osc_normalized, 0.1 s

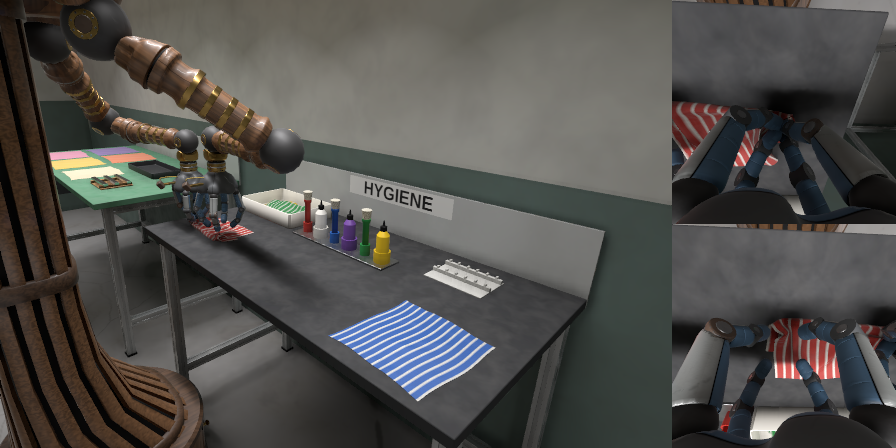R 439 -28 62, 0 0 -100, 69 73 0, 61, tips 0 -40 179, 41 0 179, 0 41 179, -40 0 179. L 431 158 34, 0 0 -100, -73 68 0, 0, tips 0 1 176, 15 -1 171, 5 -13 168, -6 -9 182. Base. Camera -206 -1243 529, 66 67 -33, 72 -70 2

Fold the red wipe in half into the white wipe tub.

[0.005, 0.003, 0.005, 0.000, 0.000, 0.000, 0.36, 0.000, 0.000, 0.000, 0.000, 0.000, 0.000, 0.000, 0.000, 0.000, 0.000, 0.000, 0.000, 0.000, 0.000, 0.000, 0.000, 0.000, 0.000, 1.00, 0.000, 0.000, 0.000, 0.000, 0.000, 0.000, 0.000, 0.000, 0.000, 0.000, 0.000, 0.000, 0.000, 0.000, 0.000]
